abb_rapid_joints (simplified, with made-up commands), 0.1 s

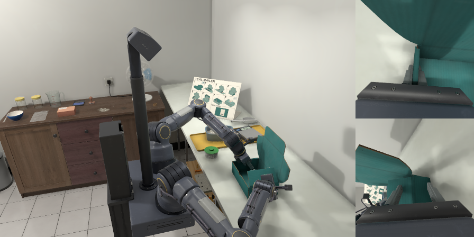R joints 67 83 77 113 -105 30 68, 541 -145 86, 60 61 -51, -4 -62 -79, 66. L joints 32 76 59 106 -124 65 79, 557 98 26, 54 -4 -84, -7 -100 1, 9. Torso joints 583. Base. Camera -96 -1046 935, 19 88 -43, 97 -23 -4
T_ROB_R: MoveAbsJ [67.2,83.5,76.6,112.6,-105.0,30.4,68.3], v10, fine, tool0;
T_ROB_R: g_MoveTo 66.0;
T_ROB_L: MoveAbsJ [32.1,75.8,58.8,106.0,-124.1,65.2,78.7], v10, fine, tool0;
T_ROB_L: g_MoveTo 9.5;
Set_torso [582.9];
Set_base [0.0,0.0,0.0];

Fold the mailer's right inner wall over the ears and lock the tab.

T_ROB_R: MoveAbsJ [64.1,83.7,76.7,113.5,-111.6,33.6,75.2], v150, fine, tool0;
T_ROB_R: g_MoveTo 63.0;
T_ROB_L: MoveAbsJ [32.5,76.7,57.7,106.2,-127.0,64.7,80.2], v60, fine, tool0;
T_ROB_L: g_MoveTo 9.3;
Set_base [0.0,0.1,0.0];
